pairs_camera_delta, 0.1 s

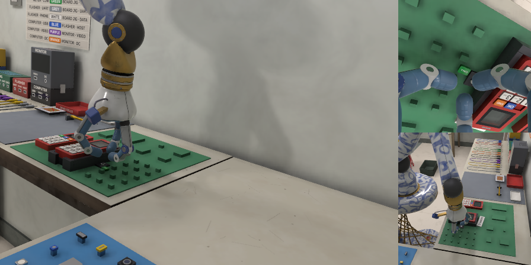R -190 49 674, -22 91 34, -76 -38 52, 18, tips 0 -17 133, 15 9 133, -15 8 132. Base. Camera 1122, 13 -96 -24

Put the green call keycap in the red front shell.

position x=+0 y=+0 z=+0 rotation rx=+0.0 ry=-0.4 rz=-0.1 thumb thumb_x=+0 thumb_y=+0 thumb_z=+0 index index_x=-1 index_y=+0 index_z=+0 middle middle_x=+0 middle_y=+0 middle_z=+0 | base forward=+0 left=+0 turn_left=+0.0
